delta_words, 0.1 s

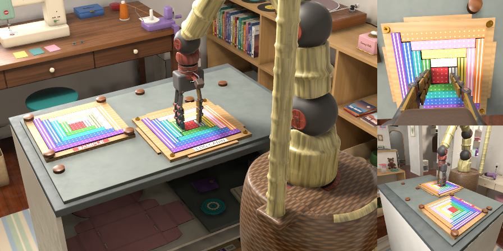R -24 868 1554, 0 100 0, 88 0 47, 57. Base. Camera 920, -2 50 87, 100 3 0

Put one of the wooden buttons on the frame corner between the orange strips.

R left 1 up 22 away 9 tipaway 0 B500500500
